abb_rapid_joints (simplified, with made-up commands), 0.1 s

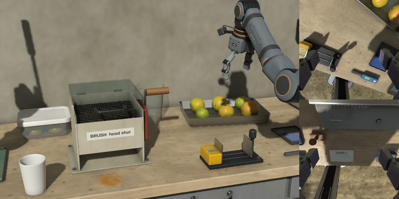R joints 56 0 60 0 -116 0, 641 -216 240, 0 0 -100, 0 -100 0, 106. L joints 44 14 84 13 -113 26, 624 304 259, 24 1 -97, 45 -89 10, 106. Torso joints 877. Camera -664 943 645, 92 -24 -32, -25 -97 -1
T_ROB_R: MoveAbsJ [55.9,0.0,60.1,0.0,-115.9,0.0], v10, fine, tool0;
T_ROB_R: g_MoveTo 105.9;
T_ROB_L: MoveAbsJ [43.6,13.7,83.7,12.6,-113.5,25.7], v10, fine, tool0;
T_ROB_L: g_MoveTo 106.0;
Set_torso [876.6];

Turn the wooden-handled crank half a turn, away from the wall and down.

T_ROB_R: MoveAbsJ [55.9,0.0,60.2,0.0,-115.9,0.0], v10, fine, tool0;
T_ROB_L: MoveAbsJ [39.9,19.5,88.8,16.6,-110.1,35.8], v300, fine, tool0;
T_ROB_L: g_MoveTo 102.0;
